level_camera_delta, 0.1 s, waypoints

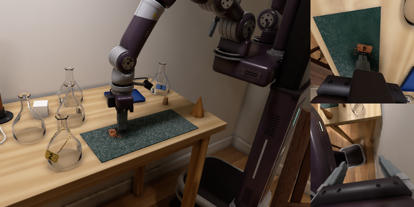R 349 250 1317, -28 91 -31, -67 5 74, 94. L -66 450 714, 3 100 1, -32 0 95, 0. Base. Camera 477, 4 45 89, 100 -10 0

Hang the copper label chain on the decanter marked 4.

R500500500500500500500 L501504499500501500499 B500500500
